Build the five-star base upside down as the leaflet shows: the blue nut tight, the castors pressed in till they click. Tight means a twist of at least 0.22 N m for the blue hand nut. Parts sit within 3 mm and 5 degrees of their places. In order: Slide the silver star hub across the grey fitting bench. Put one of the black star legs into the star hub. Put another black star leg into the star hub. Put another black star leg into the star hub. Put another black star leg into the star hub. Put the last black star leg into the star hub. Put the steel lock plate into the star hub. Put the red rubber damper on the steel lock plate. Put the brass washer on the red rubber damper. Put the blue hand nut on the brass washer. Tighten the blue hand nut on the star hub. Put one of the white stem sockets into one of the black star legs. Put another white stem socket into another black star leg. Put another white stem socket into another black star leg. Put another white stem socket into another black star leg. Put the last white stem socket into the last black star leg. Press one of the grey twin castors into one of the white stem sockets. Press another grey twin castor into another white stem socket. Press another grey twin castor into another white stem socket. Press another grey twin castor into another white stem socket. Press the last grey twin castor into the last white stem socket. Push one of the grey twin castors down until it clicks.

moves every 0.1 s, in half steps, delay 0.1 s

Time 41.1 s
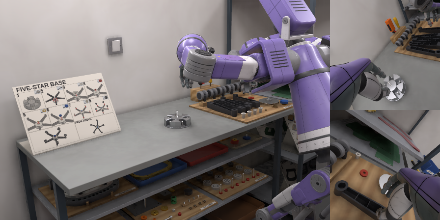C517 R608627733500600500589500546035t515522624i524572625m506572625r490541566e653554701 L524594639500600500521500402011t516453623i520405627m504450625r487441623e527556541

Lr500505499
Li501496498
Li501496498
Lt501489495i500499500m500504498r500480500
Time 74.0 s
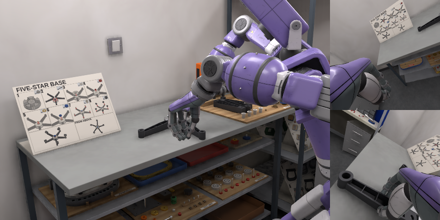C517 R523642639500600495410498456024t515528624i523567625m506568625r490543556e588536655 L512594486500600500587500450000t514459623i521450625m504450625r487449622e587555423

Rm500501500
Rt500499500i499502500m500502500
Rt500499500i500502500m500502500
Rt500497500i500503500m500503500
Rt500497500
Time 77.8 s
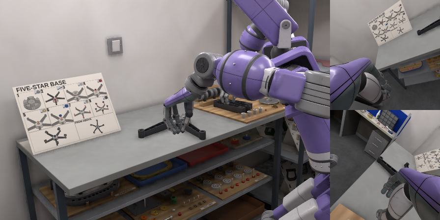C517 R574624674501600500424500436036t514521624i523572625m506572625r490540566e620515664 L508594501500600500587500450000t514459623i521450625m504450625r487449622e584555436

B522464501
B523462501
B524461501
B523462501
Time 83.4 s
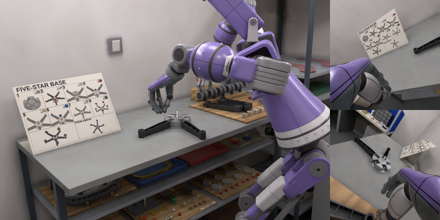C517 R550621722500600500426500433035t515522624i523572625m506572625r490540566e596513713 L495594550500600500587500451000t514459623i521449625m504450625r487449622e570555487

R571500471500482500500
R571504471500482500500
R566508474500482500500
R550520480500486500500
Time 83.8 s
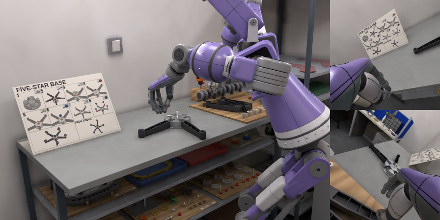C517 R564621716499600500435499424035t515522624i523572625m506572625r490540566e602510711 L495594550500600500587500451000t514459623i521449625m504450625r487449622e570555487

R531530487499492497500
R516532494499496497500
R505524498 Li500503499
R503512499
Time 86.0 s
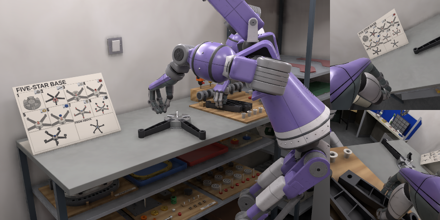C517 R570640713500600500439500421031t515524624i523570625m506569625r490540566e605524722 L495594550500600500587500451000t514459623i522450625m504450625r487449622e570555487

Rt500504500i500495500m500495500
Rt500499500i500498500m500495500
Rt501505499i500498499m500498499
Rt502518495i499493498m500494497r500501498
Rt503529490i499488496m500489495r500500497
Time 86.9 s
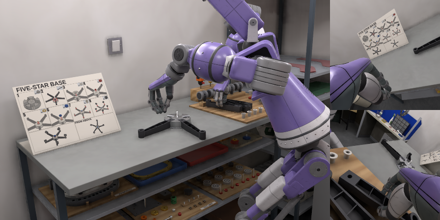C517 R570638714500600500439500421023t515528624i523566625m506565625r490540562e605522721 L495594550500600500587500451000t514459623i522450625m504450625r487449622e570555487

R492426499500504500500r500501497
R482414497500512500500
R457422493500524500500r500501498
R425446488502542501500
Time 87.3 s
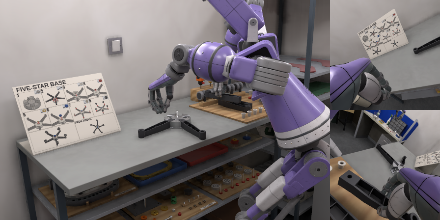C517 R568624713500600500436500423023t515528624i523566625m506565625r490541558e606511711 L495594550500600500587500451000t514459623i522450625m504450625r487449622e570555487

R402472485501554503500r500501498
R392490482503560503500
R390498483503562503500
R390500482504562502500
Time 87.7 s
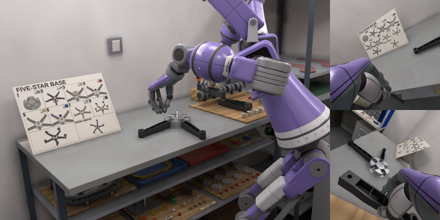C517 R550616710499600502413500450023t515528624i523566625m506565625r490542556e604506706 L495594550500600500587500451000t514459623i522450625m504450625r487449622e570555487

R390500482504562502500
R390500482504562502500
R402512485504556502500e477598584
R416530488503548503500e451600570
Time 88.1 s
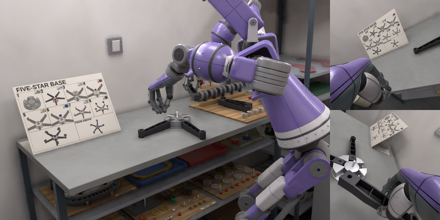C517 R527617706501600505400501491023t515527624i523566625m506565625r490542556e602515715 L495594550500600500587500451000t514459623i522450625m504450625r487449622e570555487

R441548495503532503500e446588551
R470556498501516503500e463572536
R491552501501506503500e480556526
R499540502e490540518
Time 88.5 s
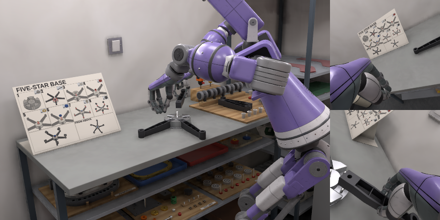C517 R514625704502600506401501516023t515527624i523566625m506565625r490542556e591532726 L495594550500600500587500451000t514459623i522450625m504450625r487449622e570555487

R501524503e498524510
R500510500499500502500e500512504
Re503506503
hold
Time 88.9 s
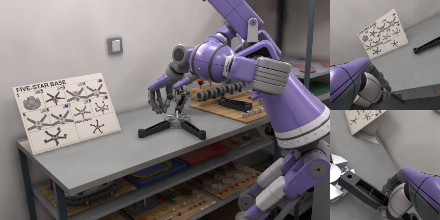C517 R514631705501600506401500517023t515527624i523566625m506565625r490542556e590537728 L495595550500600500587500451000t514459623i522450625m504450625r487449622e570556487

Rt502529489m500486494r500501500
R500502500499498502500
R499506497497496503500
R500508496
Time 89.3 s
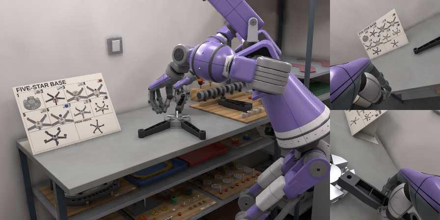C517 R514631704500600506401499517023t515527624i523565625m507565625r490543556e590538729 L495594550500600500587500451000t514459623i522450625m504450625r487449622e570555487

R499508497
R498508499
R500510500
R501510498
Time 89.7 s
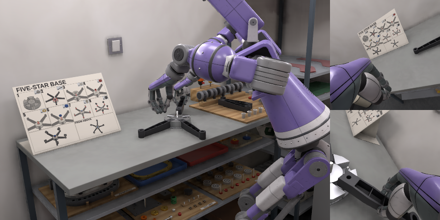C517 R514633704500600504401499515023t515527624i523565625m507565625r490543556e590540729 L495594550500600500587500451000t514459623i522450625m504450625r487449622e570555487

R501510498
R500508500
R500510500
R500510500
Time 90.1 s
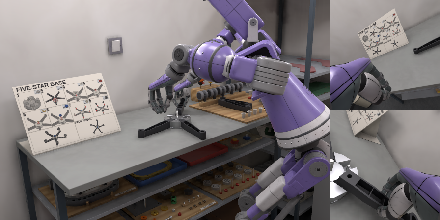C517 R514635704500600504401499515023t515527624i523565625m507565625r490543556e590542730 L495594550500600500587500451000t514459623i522450625m504450625r487449622e570555487

R500510500
R500510500499500502500
R500510500497500501500
R501510503
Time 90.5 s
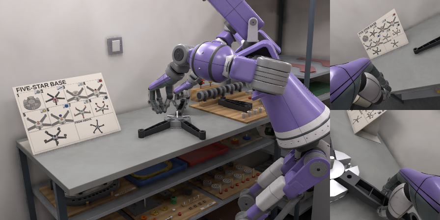C517 R514638704499600504401499515023t515527624i523565625m507565625r490543556e589544731 L495594550500600500587500451000t514459623i522450625m504450625r487449622e570555487

R502512501497498501500
R500512500
R500512500497500501500
R500510500496500500500
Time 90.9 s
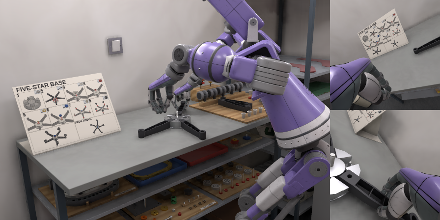C517 R514640704499600502401498515023t515527624i523565625m507565625r490543556e589546731 L495594550500600500587500451000t514459623i522450625m504450625r487449622e570555487

R500510500
R500510500
hold
R500502500
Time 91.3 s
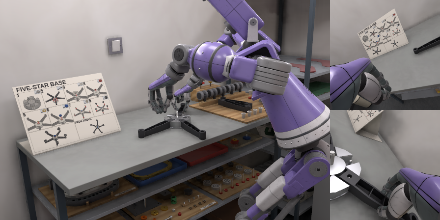C517 R514643704499600500401499515023t515527624i523565625m507565625r490543556e589548732 L495594550500600500587500451000t514459623i522450625m504450625r487449622e570555487

hold
hold
R502500501500502500500
hold
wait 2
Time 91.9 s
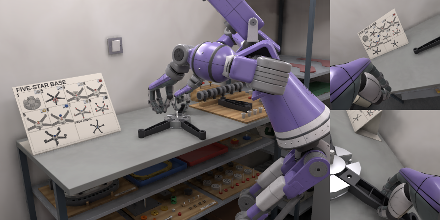C517 R514643704499600500401498516024t515527624i523566625m507566625r490543556e589548732 L495594550500600500587500451000t514459623i522450625m504450625r487449622e570555487

Rt501515496i499493498m499493497
Rt499500500i500499500m500499500
Rt500499500i500501500m500501500
Rt500499500i500501500m500501500
Rt500499500i500502500m500502500
Rt500498500i500503500m500503500
Rt500495500i500505500m500505500r500498504
Rt500496500i500503500r500499505
Rt500498500r500499505
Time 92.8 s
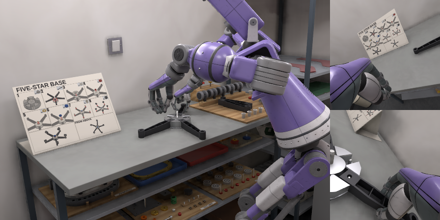C517 R514643704499600500401498516034t515522624i524571625m507571625r490542558e589548732 L495594550500600500587500451000t514459623i522450625m504450625r487449622e570555487

Rr500499505
R500492500r500499504
R500478500t500501500r500499504
R503462499m499500500
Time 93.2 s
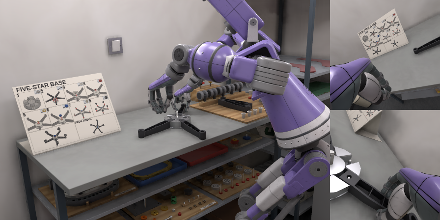C517 R514642704498600500401498516036t515521624i524572625m507572625r490541564e590548732 L495594550500600500587500451000t514459623i522450625m504450625r487449622e570555487

R506446502
R519434510
R539428521e563432479
R560436532498498499500
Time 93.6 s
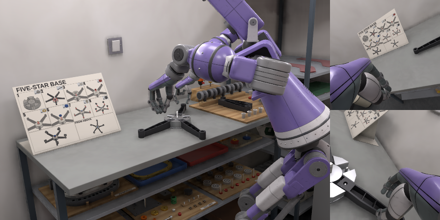C517 R517630705498600500401498516035t515522624i524572625m506572625r490541566e595540730 L495595550500600500587500451000t514459623i522450625m504450625r487449622e570555487

R576452541499496497500
R586470548501496498500
R593486553501496498500
R597494552501496498500
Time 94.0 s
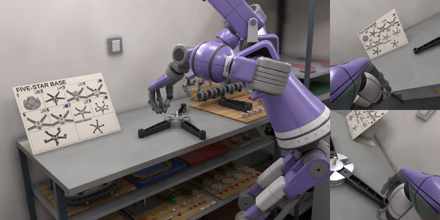C517 R533621714498600500401498513035t515522624i524572625m506572625r490541566e612527723 L495594550500600500587500451000t514459623i522450625m504450625r487449622e570556487

R597498552499496497500
R595500551500496496500
R590502549502496496500
R578502542501496498500
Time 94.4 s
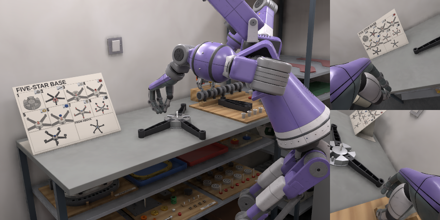C517 R553620725499600500401499510035t515522624i524572625m506572625r490541566e623517714 L495594550500600500587500451000t514459623i522450625m504450625r487449622e570556487

R565502536499496497500
R549500527
R533502519
R521500511
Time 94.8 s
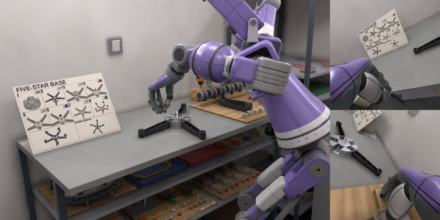C517 R565620732500600499400500508035t515522624i524572625m506572625r490541566e625513709 L495594550500600500587500451000t514459623i522450625m504450625r487449622e570556487

hold
R502500501500498500500
hold
hold
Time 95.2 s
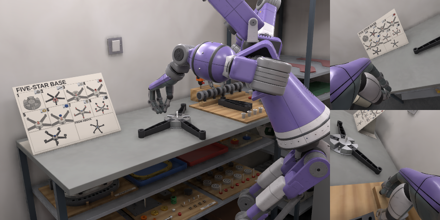C517 R567620732500600499400500507035t515522624i524572625m506572625r490541566e625512708 L495594550500600500587500451000t514459623i522450625m504450625r487449622e570556487

B497502500
B490508500
B479515500
B469523500
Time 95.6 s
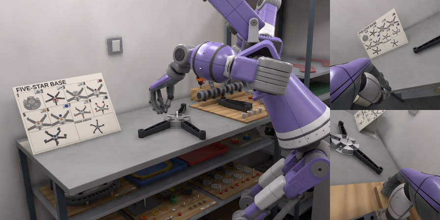C517 R568621731500600499400500507035t515522624i524572625m506572625r490541566e626512707 L496595548500600499587500451000t514459623i522450625m504450625r487449622e572556486

B461529500
B456532499
B455532499
B456532499
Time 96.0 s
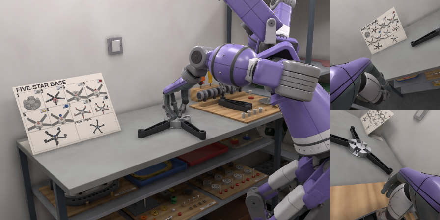C517 R582621714500600499400500507035t515522624i524572625m506572625r490541566e638512692 L509595532500600500587500451000t514459623i522450625m504450625r487449622e583556471

B461529500
B468523500
B477516500
B489508500
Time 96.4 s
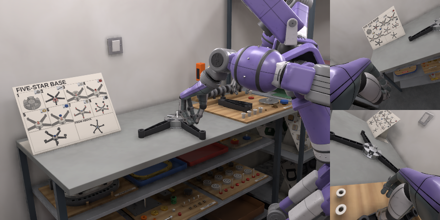C517 R594620699500600500400500507035t515522624i524572625m506572625r490541566e651512676 L522594516500600500587500451000t514459623i522450625m504450625r487449622e596556455

hold
hold
hold
hold
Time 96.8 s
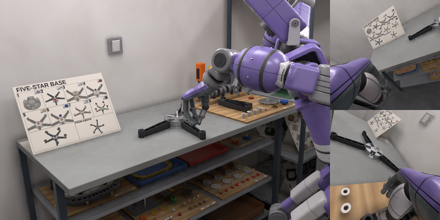C517 R595621698500600499400500507035t515522624i524572625m506572625r490541566e653512673 L522595515500600500587500451000t514459623i522450625m504450625r487449622e598556453

hold
hold
hold
R500512500
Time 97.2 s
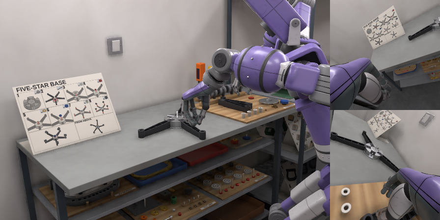C517 R595621698500600499400500507035t515522624i524572625m506572625r490541566e653512673 L522594515500600500587500451000t514459623i522450625m504450625r487449622e598556453

R501524498
R501536498
R500542500
R500544500
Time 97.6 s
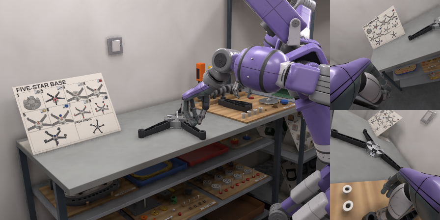C517 R595626697500600499400500507035t515522624i524572625m506572625r490541566e655516677 L522594515500600500587500451000t514459623i522450625m504450625r487449622e598556453

R500542500
R500534500
R500528500
R500522500
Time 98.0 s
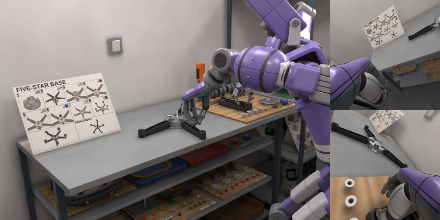C517 R595634697500600499400500507035t515522624i524572625m506572625r490541566e658525682 L522594515500600500587500451000t514459623i522450625m504450625r487449622e598556453

R500514500
R498506499
R495502496
R490500493
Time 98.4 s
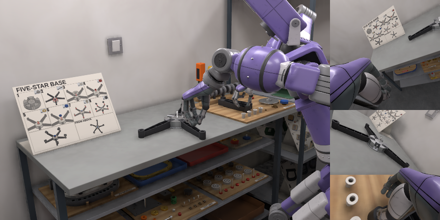C517 R595637697500600499400500507035t515522624i524572625m506572625r490541566e660529684 L522594515500600500587500451000t514459623i522450625m504450625r487449622e598556453

R484500491
R476500490
R471500487
R473500486
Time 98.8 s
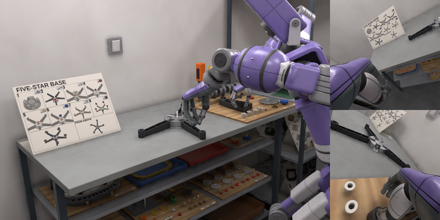C517 R591637695500600499400500507035t515522624i524572625m506572625r490541566e659530685 L522594515500600500587500451000t514459623i522450625m504450625r487449622e598556453

R477500488
R482500490
R489500495
R494500498
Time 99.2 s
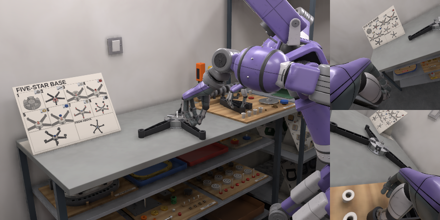C517 R587637693500600499400500507035t515522624i524572625m506572625r490541566e658532687 L522594515500600500587500451000t514459623i522450625m504450625r487449622e598556453

hold
R500494500
R500486500
R500474500
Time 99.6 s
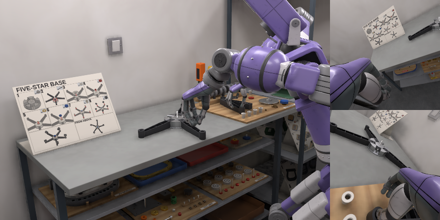C517 R586636693500600499400500507035t515522624i524572625m506572625r490541566e657532687 L522594515500600500587500451000t514459623i522450625m504450625r487449622e598556453

R500464500
R500460500
R500458500
R500466500
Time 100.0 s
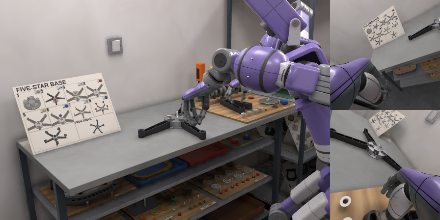C517 R586629693500600500400500507035t515522624i524572625m506572625r490541566e655524683 L522594515500600500587500451000t514459623i522450625m504450625r487449622e598556453

R500476500
R500488500
hold
hold
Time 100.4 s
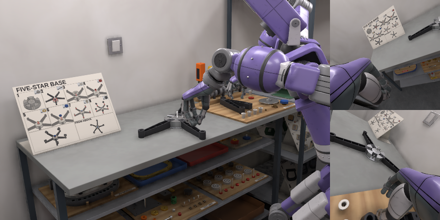C517 R586624693500600500400500507035t515522624i524572625m506572625r490541566e652517679 L522594515500600500587500451000t514459623i522450625m504450625r487449622e598556453

hold
R499486502500498500500
R499474508500494500500
R497478527500482500500
R495492548500466500500
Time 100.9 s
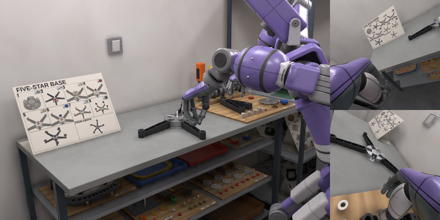C517 R586622694500600500400500505035t515522624i524572625m506572625r490541566e649514676 L522594515500600500587500451000t514459623i522450625m504450625r487449622e598556453

R494500565500454500500
R495504572500448500500
R496518559500456500500
R498532545502468501500
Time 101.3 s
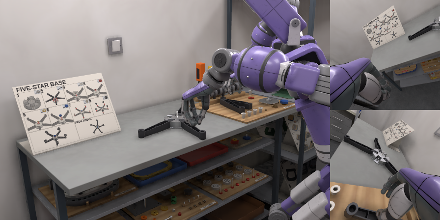C517 R585621706500600499403500476035t515522624i524572625m506572625r490541566e636515680 L522594515500600500587500451000t514459623i522450625m504450625r487449622e598556453

R499534523502484501500
R500528511500494500500e487522516
R499516502500498500500
hold
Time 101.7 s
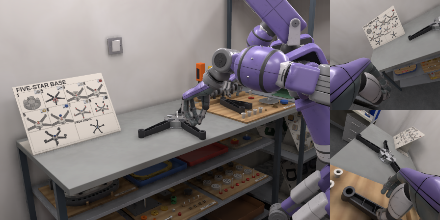C517 R585627712500600500408500461035t515522624i524572625m506572625r490541566e632523686 L522594515500600500587500451000t514459623i522450625m504450625r487449622e598556453

hold
hold
R500512500
R500524500e490514509
R500534500e482518512
